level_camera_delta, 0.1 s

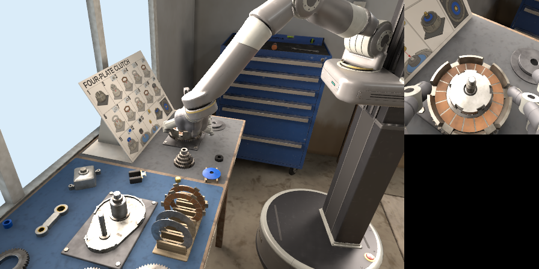R -41 515 926, -17 68 71, 97 -1 24, 111, tips 0 -70 176, 30 95 176, 0 63 178, -30 95 176. Camera 570, 2 51 86, 100 -4 0

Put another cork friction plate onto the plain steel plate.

R500500500500500500503t500498500i500500500m500502500r500500500
